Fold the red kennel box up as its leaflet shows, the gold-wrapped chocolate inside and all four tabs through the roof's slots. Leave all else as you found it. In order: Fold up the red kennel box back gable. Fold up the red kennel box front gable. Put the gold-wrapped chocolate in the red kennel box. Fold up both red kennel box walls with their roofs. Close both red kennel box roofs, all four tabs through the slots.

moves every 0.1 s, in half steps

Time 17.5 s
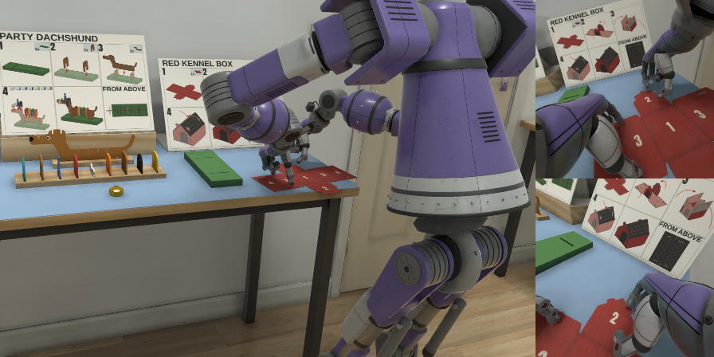C520 R527634671487595471441516579027t515517615i516575612m506543573r490540565e611586624 L519635638528594519556499417048t515497625i515410626m506456574r490460566e481564548

R493512512t500494497r500500501
R496512505 L499502502
R500512500
R500508500
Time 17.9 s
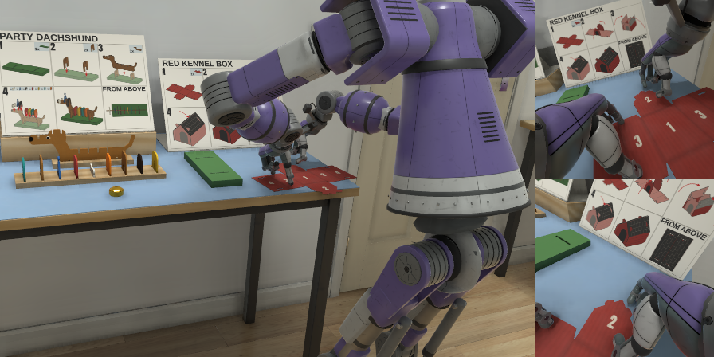C520 R526637673487595470441517579036t515512612i515582614m506543574r490540566e608584625 L519636638528594519556500417048t515497625i515410626m506456574r490460566e482564548

R500504500
hold
hold
L500506500
L500518500
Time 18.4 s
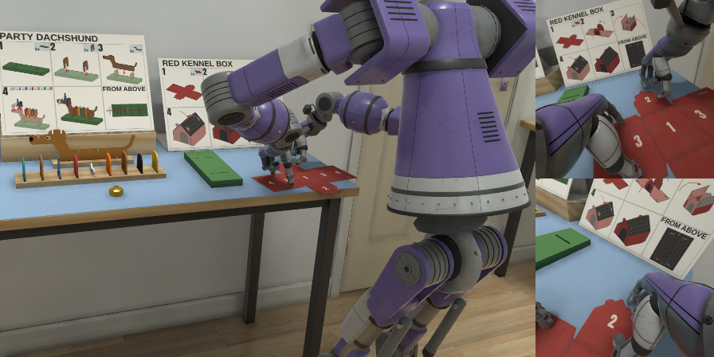C520 R526637673487595470441517579036t515511612i515582614m506543574r490540566e608584625 L519636638528594519556500417048t515497625i515410626m506456574r490460566e482564548

L500524500
L501524498
L503526497t500495500i500504500m500500499
L503526497498500499500t500488500i500509500m500500497r500500498
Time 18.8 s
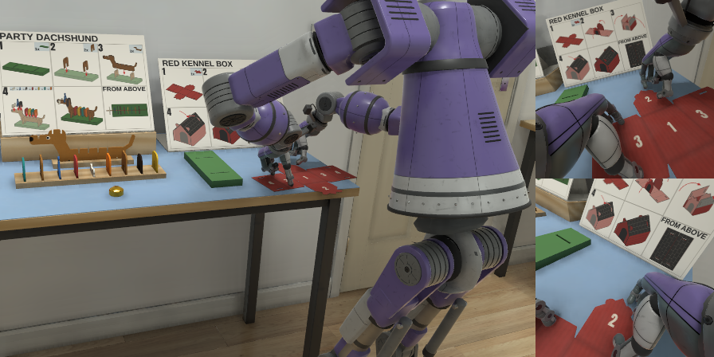C520 R526637673487595471441517579036t515511612i515582614m506543574r490540566e608584625 L519637639529594519556500417050t516499624i515411626m506456574r490460566e482565549

Lt500484500i501513500r500500497
Lt500488501i501509501m500500497
Lt499491501i500506501m500500497r500500497
R499502504 L504524495t499493500i500504500m500500497r500500497
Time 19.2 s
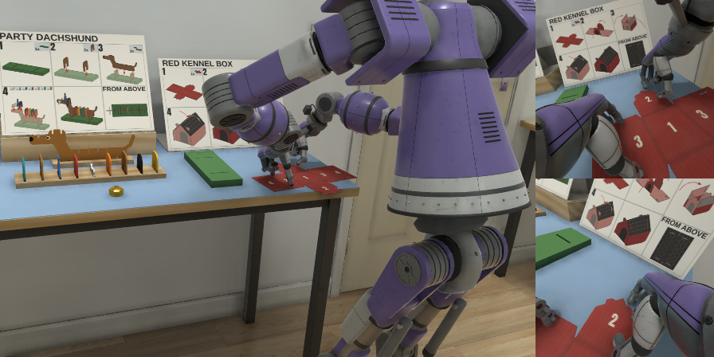C520 R526637672487595470441517579036t515511612i515582614m506543574r490540566e608584625 L519637639529594519556500417050t516498624i515411626m506456570r490460563e482565548

R497506501 L504522495t499495500i500503500m500500497r500499498
R498508499 L503518497i500502500m500500499
R501508498 L503514497t499496501m500500501r500499501
R503506499 Lt499497500i500502500m500500502
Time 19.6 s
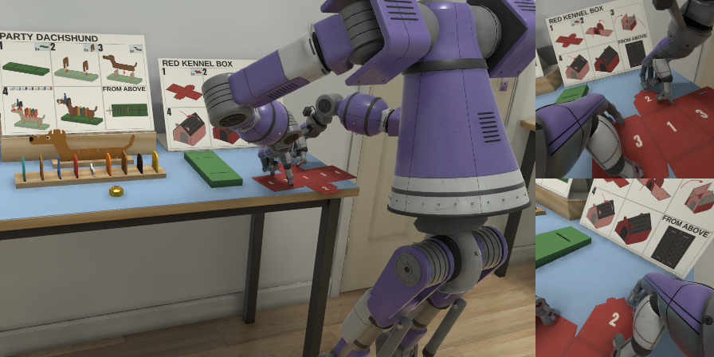C520 R526639672487595471441517579036t515511612i515582613m506543574r490540566e608585624 L519637639529594519556500417050t516498624i515410625m506456568r490459561e482565548

R503504497 L503512497m500500503r500500502
R505504493 Lt499498500i500501500r500501502
R505504493 Lm500500502
R505504493 Lr500500502
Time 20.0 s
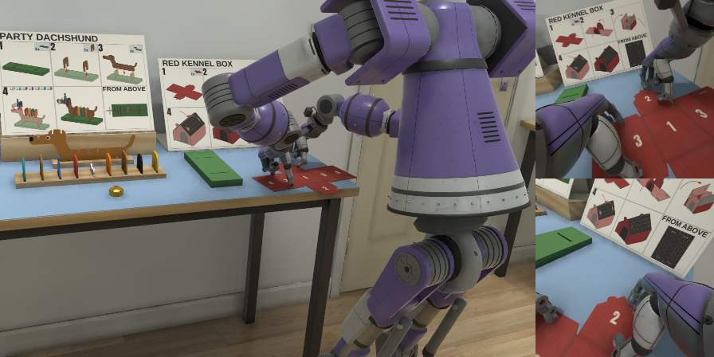C520 R527639672487595471441516579037t515511612i515584613m506543574r490540566e609586624 L519637639529594519556499417049t516497624i515409625m506456571r490460563e482565548

R505504493i500498500 L501514498
Ri500497500 Lm500500501
R503504497498498499500i500496500
Ri501495500
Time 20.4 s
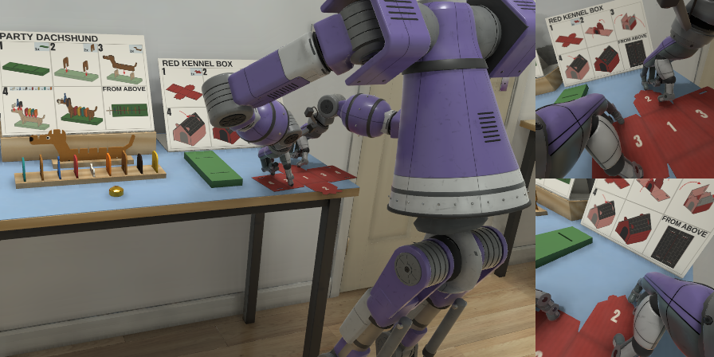C520 R527638671487595471441516579038t515511612i514586613m506543574r490540566e610586623 L519637639529594519556499417050t516498624i516410625m506456572r490459565e482565548

Ri501494500
hold
Ri501493500
hold
Ri502493499
R500502496i502493499
R500496496i502492499e506498507
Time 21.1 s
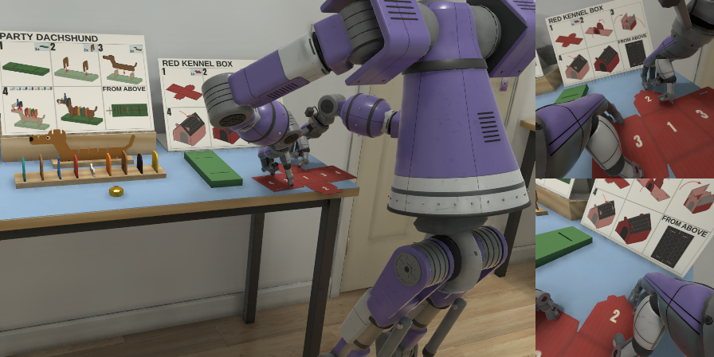C520 R528638671487595471441516579037t515511612i514584613m506543574r490540566e610586624 L519637639529594519556500417050t516498624i516410625m506456573r490459565e482565548

R500484494e512496509
R503472493
R505462487i502491499
R510456480496498499500
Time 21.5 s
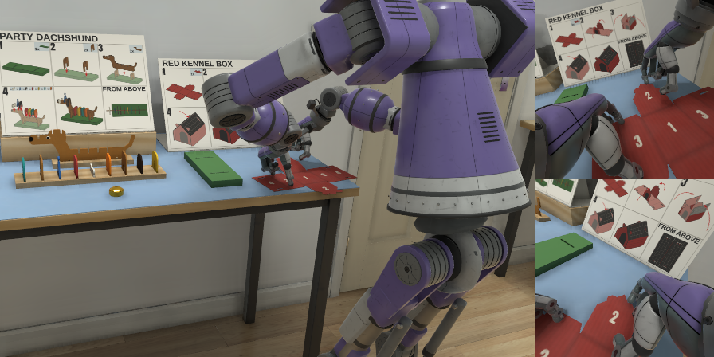C520 R528631670487595471441516579037t515511612i515584613m506543574r490540566e613585625 L519637639529594519556500417050t516498624i516410625m506456573r490459565e482565548

R514456473493498495500
R519458467491496495500i502491499
R521462461488496491500
R525470458486494491500
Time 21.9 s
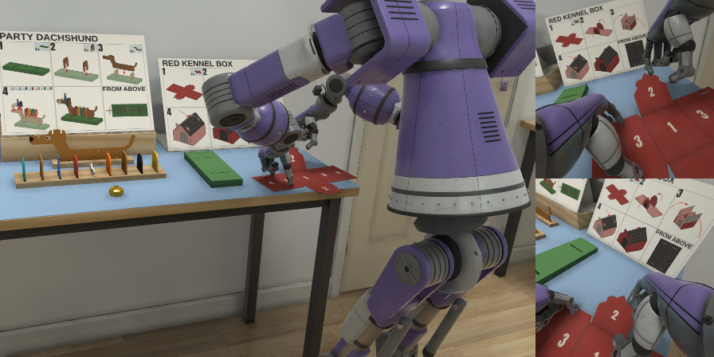C520 R532622664491594467440521577035t515511612i516579612m506543574r490540566e616585626 L519637639529594519556499417050t516498624i516410625m506456573r490459565e482565548

R525480456485494490500i501494501
R528486455485494490500i501498502
R525492456485494490500i500501502
R524498460485494490500i500504502
